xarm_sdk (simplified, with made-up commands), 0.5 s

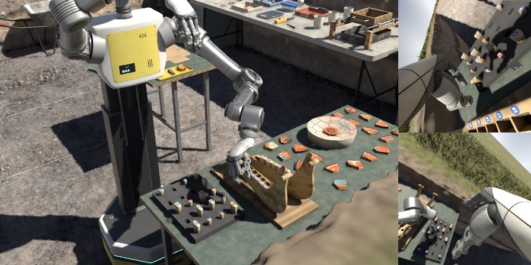R 529 56 604, 0 0 -100, 100 0 0, 104, tips 9 -10 133, 25 112 135, 7 113 135, -11 113 131. L 714 153 112, 42 5 -91, -13 99 -1, 15, tips 15 -29 134, 16 -73 136, 7 -47 80, -11 -44 71. Base. Camera 1727 -537 1055, -76 39 -52, 48 88 -5
right.set_servo_cartesian([528.8, 56.1, 604.1, -179.9, 0.2, 90.0])
right.set_gripper_position(850)
right.move_thumb(8.8, -9.9, 133.1)
right.move_index(24.9, 112.2, 134.9)
right.move_middle(6.5, 112.7, 135.3)
right.move_ring(-11.4, 113.1, 131.4)
left.set_servo_cartesian([713.6, 153.1, 111.7, -179.5, 24.8, -172.5])
left.set_gripper_position(123)
left.move_thumb(15.0, -28.6, 134.0)
left.move_index(16.4, -72.9, 135.9)
left.move_middle(6.9, -46.8, 79.9)
left.move_ring(-10.7, -43.6, 70.8)
base.move(0.0, 0.0, 0.0)

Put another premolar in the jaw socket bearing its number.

right.set_servo_cartesian([529.3, 54.8, 603.9, -179.9, 0.1, 90.0])
left.set_servo_cartesian([744.5, 91.1, 50.1, -180.1, 25.1, -174.4])
left.set_gripper_position(121)
left.move_thumb(14.6, -28.8, 134.0)
left.move_index(16.3, -72.5, 135.9)
left.move_middle(6.9, -46.9, 80.1)
left.move_ring(-10.7, -43.6, 70.9)
base.move(-0.1, 0.1, 0.0)
